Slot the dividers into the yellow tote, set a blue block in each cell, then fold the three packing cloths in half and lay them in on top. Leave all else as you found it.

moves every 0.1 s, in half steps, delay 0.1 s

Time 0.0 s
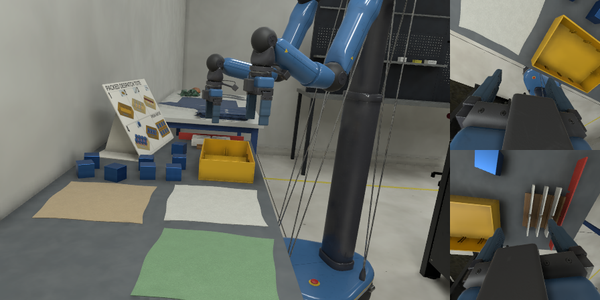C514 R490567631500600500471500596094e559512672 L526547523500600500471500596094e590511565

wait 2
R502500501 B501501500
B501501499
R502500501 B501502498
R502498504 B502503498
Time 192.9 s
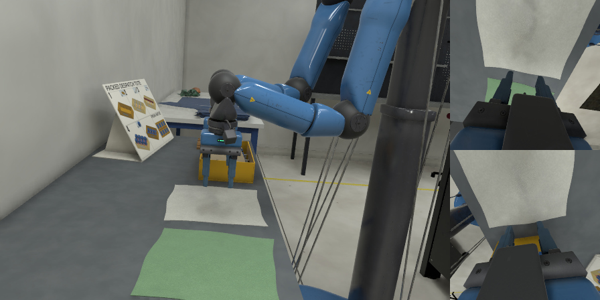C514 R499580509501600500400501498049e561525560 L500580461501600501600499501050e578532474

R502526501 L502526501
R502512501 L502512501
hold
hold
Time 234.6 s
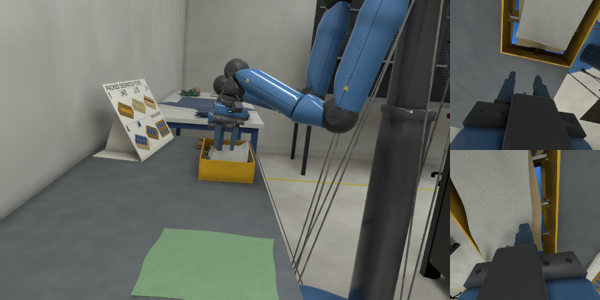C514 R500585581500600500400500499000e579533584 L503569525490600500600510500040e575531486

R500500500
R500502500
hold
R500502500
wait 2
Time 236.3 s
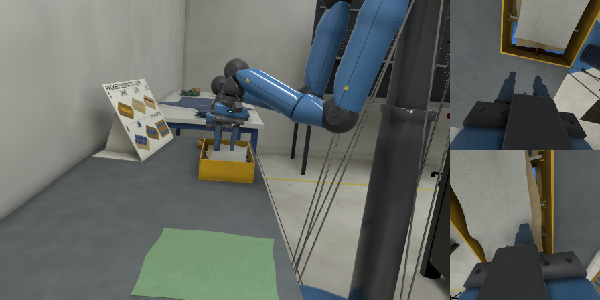C514 R497585581500600500400500499000e577532584 L503569525490600500600510500040e575531486

hold
R498500499
hold
hold
hold
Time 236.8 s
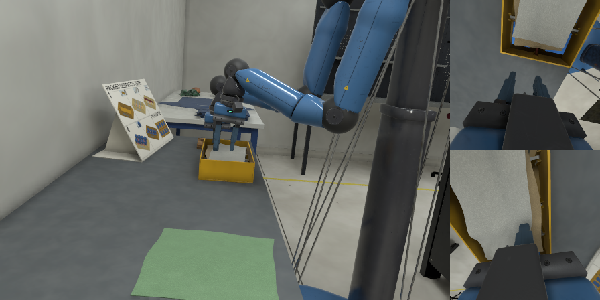C514 R497585581500600500400500499000e576532584 L503569525490600500600510500040e575531486

R499500502
R496500502
R492500501
R490498500
R493494500
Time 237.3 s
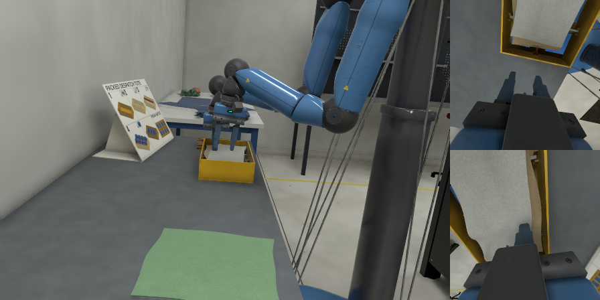C514 R495585581500600500400500499000e575532584 L503569525490600500600510500040e575531486

R497490500
R497486500
R500482500
R500482500
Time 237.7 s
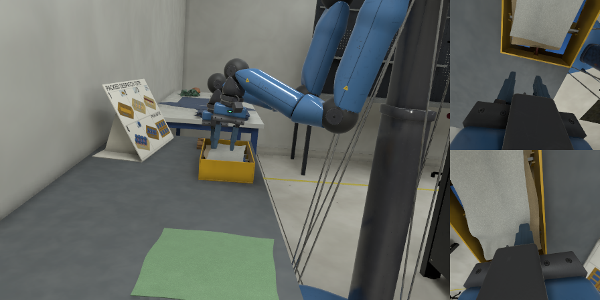C514 R495582581500600500400500499000e574532584 L503569525490600500600510500040e575531486

R502484501
R503486502
R505486503
R505486506
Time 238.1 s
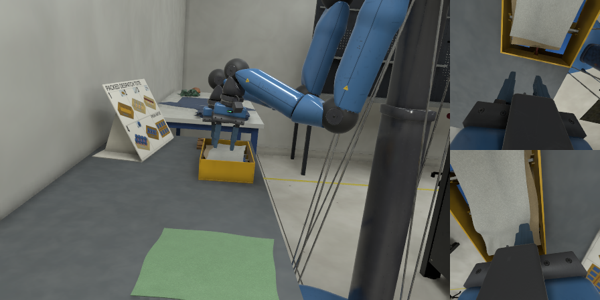C514 R495579582500600500400500499000e574532584 L503569525490600500600510500040e575531486

R505486506
R505488506
R505488506
R507486507
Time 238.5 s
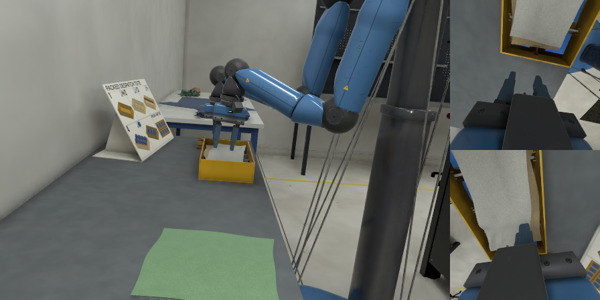C514 R496576583500600500400500499000e575532584 L503569525490600500600510500040e575531486

R508486506
R508488506
R505486506
R505486506
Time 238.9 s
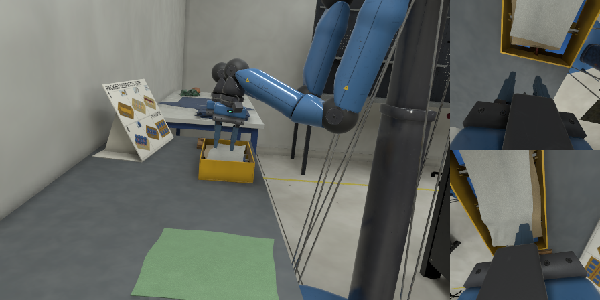C514 R498573584500600500400500499000e576532584 L503569525490600500600510500040e575531486

R505488506
R507488505
R505490503
R503492502
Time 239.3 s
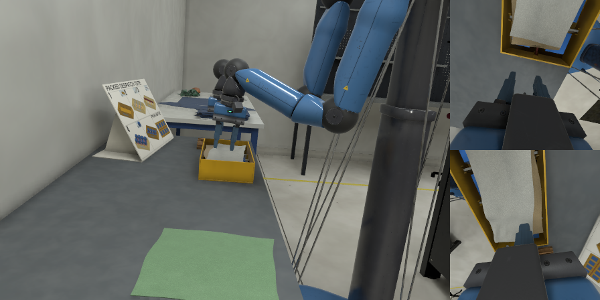C514 R499571585500600500400500499000e576532584 L503569525490600500600510500040e575531486

R500494503
hold
R500500500
hold
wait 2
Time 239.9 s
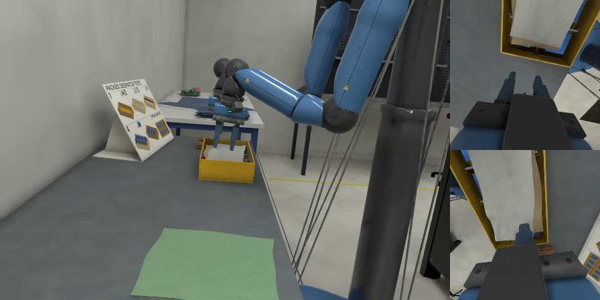C514 R499570586500600500400500499000e576532584 L503569525490600500600510500040e575531486

B500506500
B501516500
B501529500
L500500490502500501500 B502539500
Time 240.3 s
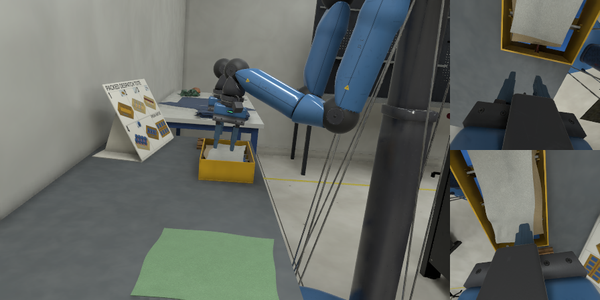C514 R499571581500600499400500499000e576532578 L503569520490600499600510500040e575531479

L501500488 B502548501
B503553501
B503557501
B503557500
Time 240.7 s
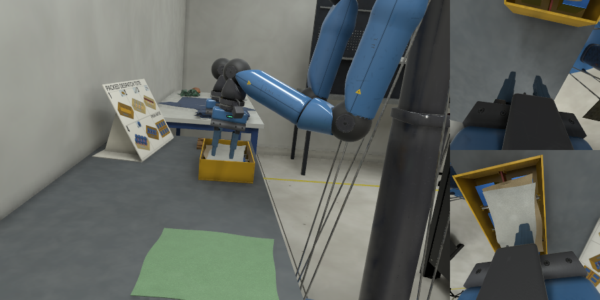C514 R498570556500600500400500499000e575532555 L502569495490599500599510501040e574532456

R500500503 B502556500
B502553500
B502547501
B502539501
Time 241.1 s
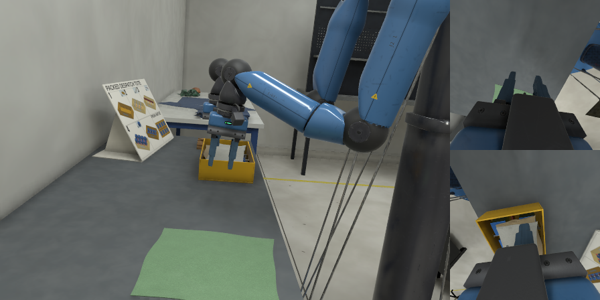C514 R497570532500600500400500499000e574532532 L501569471490599500599510501040e573532433

B501529501
B501518500
B501507500
hold
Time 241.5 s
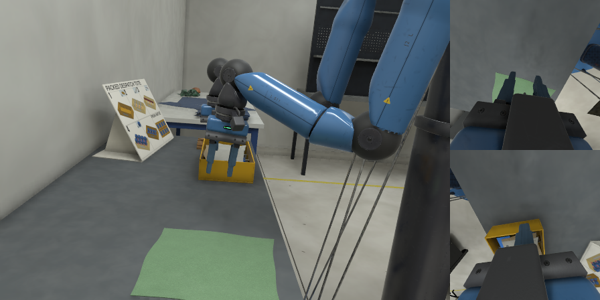C514 R496570523500600500400500499000e573532522 L500569462490599501599510501040e573532423

hold
hold
hold
hold
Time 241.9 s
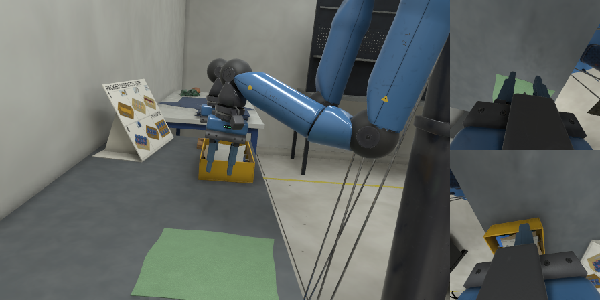C514 R496570524500600500400500499000e573532523 L500569464490599500599510501040e572532424

hold
hold
hold
hold
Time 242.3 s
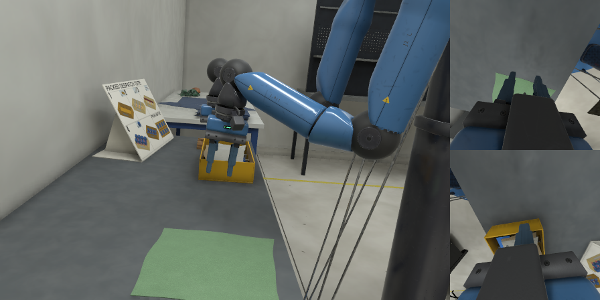C514 R496570523500600500400500499000e573532523 L500569463490599500599510501040e573532424

R501500491 L500500493
R502500477500500500510 L499500480
R503500458500502500508 L499502463501502498500
R504502439500502500511 L500502448500502497503
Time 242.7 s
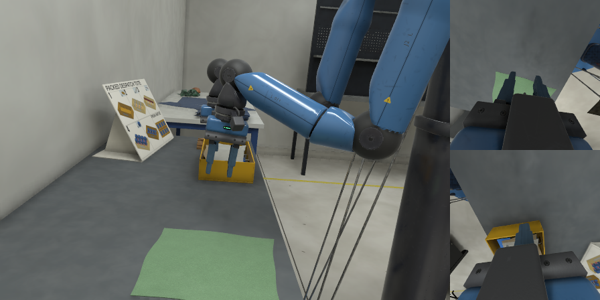C514 R496570519500600500400500499000e573532522 L500569459490600501600510500040e574532422

R504502425 L499504436500502497500
R506502416500502500517 L498504427500502497504
R505502413 L499504426500502497500
R505504413500502500516 L500504424500502497500
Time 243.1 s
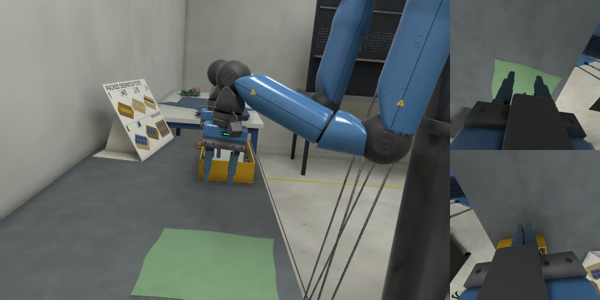C514 R497571501500600501400500501017e573532519 L500570444493600501600507499044e577533418

R506504411498502499500 L498504423500502497500
R505502413497502500505 L497504424
R505502413499504502500 L499504426497502498500
R505504413500504500506 L499504426498502496503
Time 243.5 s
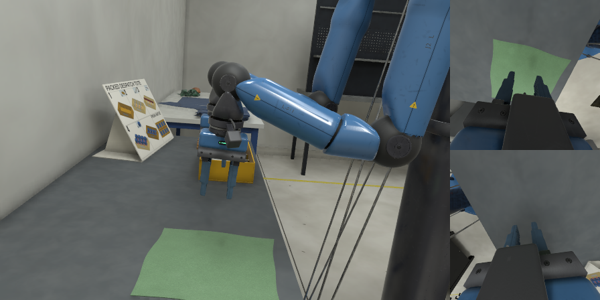C514 R499572482500600501400500503028e570531514 L499571427495600500600505497044e579533416

R505504413 L499504426500502497500
R505502413498502499506 L497504424500502497504
R505502413 L500506424498502496500
R505502413497502500505 L499504426498502496500
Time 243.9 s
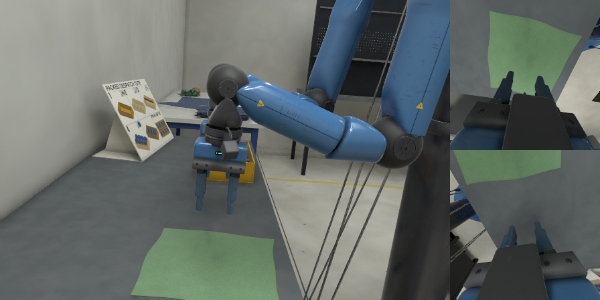C514 R500573460500600500400500505044e564529507 L499573408498600500600502496048e578533414

R505502413 L499504426
R507504414500502500505 L499504426500502497500
R506510419500502500500 L497512432500502497503
R504516425 L497522442498502499500
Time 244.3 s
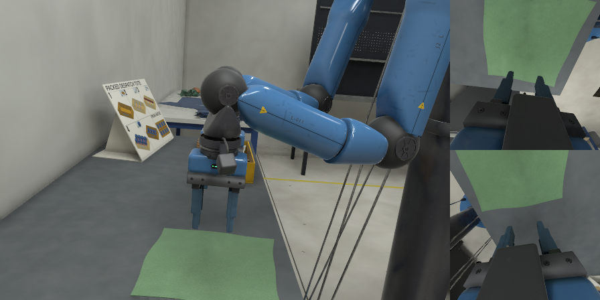C514 R501575442500600501400500506050e559525497 L498575393500600501600500494051e575532412

R503532448 L499536460
R501544471 L501542478
R502540487 L503534490
R502526494 L501522496
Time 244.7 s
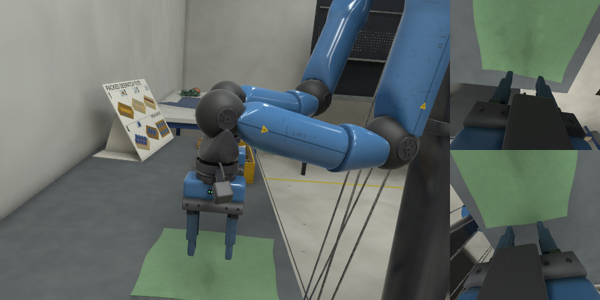C514 R501582435500600500400500506050e557523492 L498582388500600500600500494051e575532411

hold
R500502500 L500502500
hold
R500500500500502500500
hold
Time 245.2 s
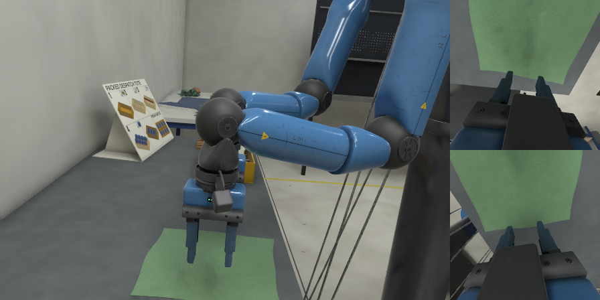C514 R501584435500600500400500506050e557523492 L498584388500600500600500494051e575532411

hold
R500504500 L500504500
R500510500 L500510500
R500518500 L500520500
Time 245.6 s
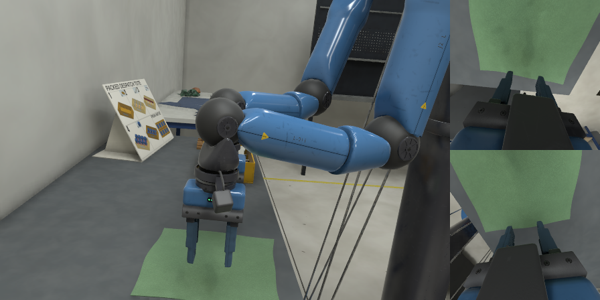C514 R501585435500600500400500507050e557523492 L498585388500600500600500494051e575532411

R500526500 L498528499
R500534500 L498534499
R500538500 L499538502500502500500
R500536500 L499536502
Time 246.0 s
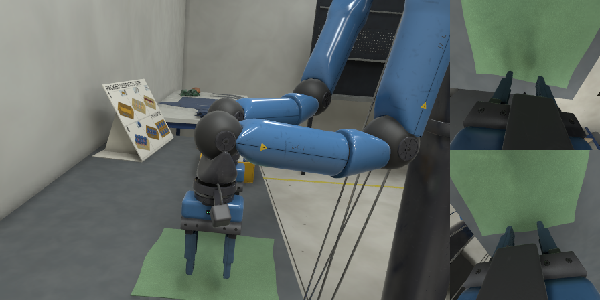C514 R501591435500600500400500507050e557522492 L498591388500600500600500494051e575532411

R499532502 L500530500
R502522501 L500522500
R502512501 L500514500
R500506500
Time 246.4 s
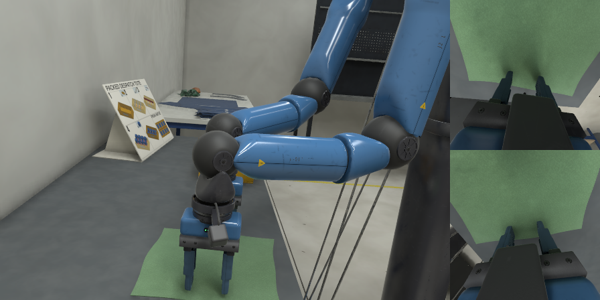C514 R501597435500600500400500507050e556522491 L498597388500600500600500493051e574532411

hold
hold
hold
R502500501 L500500500
R502502501 L500504500
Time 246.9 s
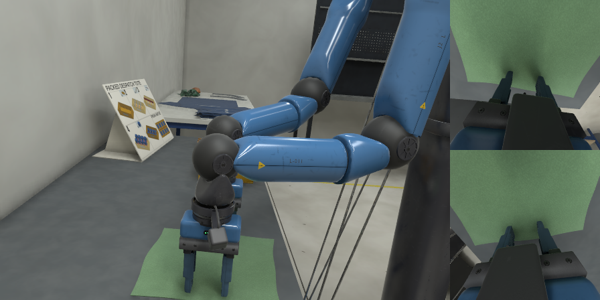C514 R501598435500600500400500507050e556522491 L498598388500600500600500493051e574532411

L500504500
R500502500 L500504500
R500504500 L500504500500500500497
R500506500 L500506500
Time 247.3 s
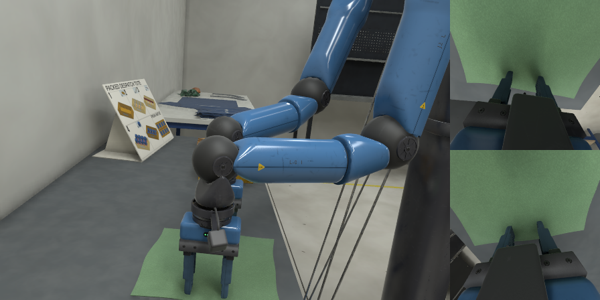C514 R501598435500600500400500507050e556522491 L498598388500600500600500493051e574532411

hold
R500504500 L500504500501500498490
hold
L500504500500500500509
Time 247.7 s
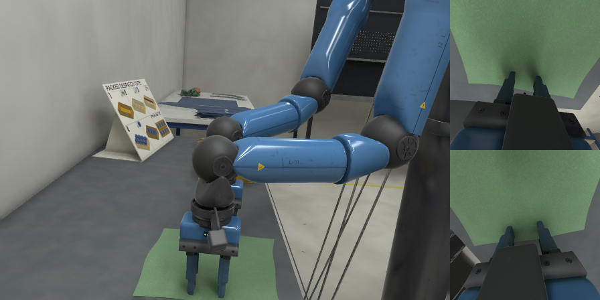C514 R501598435500600500400500507050e556521491 L498598388500600500600500493040e574532411

R500504500500500500495 L500504500500500500505
hold
R500502500
L500506500
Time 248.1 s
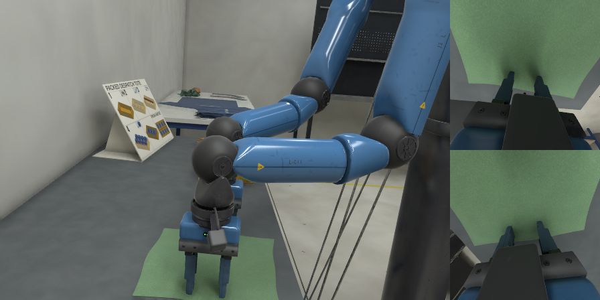C514 R501598435500600500400500507050e556521491 L498598388500600500600500493044e574532411

hold
R500504500 L502504501
R500504500500500500495 L502504501500500500496
hold
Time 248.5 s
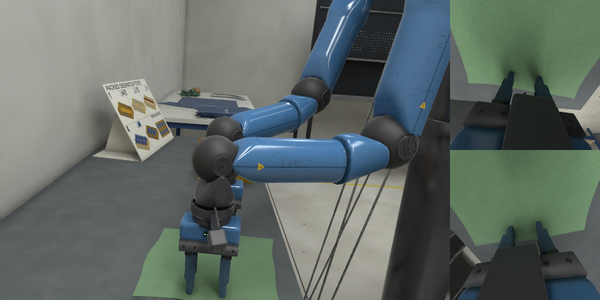C514 R501598435500600500400500507041e556521491 L498598388500600500600500493041e574532411

hold
R500502500
R500502500500500500495 L500506500501500498494
hold
R498504499 L503504500
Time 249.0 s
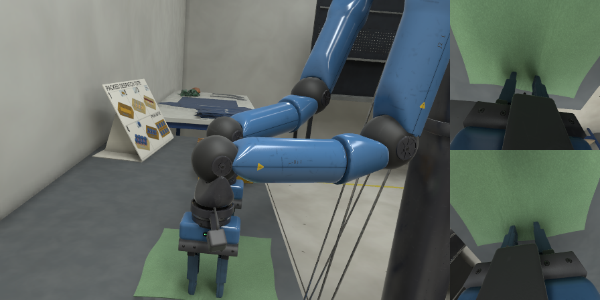C514 R502598435500600500400500507036e556521491 L498598388500600500600500493036e574532411

hold
R500504500499500502495 L500504500500500500496
L500506500
R499502502
hold
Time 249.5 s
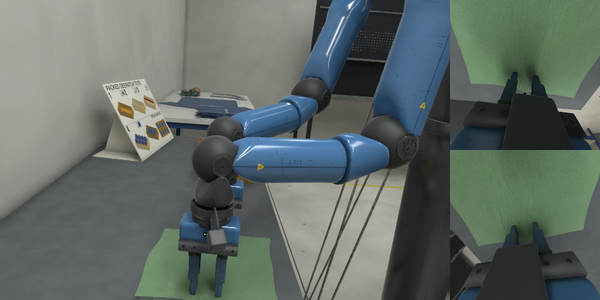C514 R502598435500600500400500507031e556522491 L498598388500600500600500493032e574532411

R498504499500500500495 L503504500501500498495
hold
R498506499
R497504500 L500506500
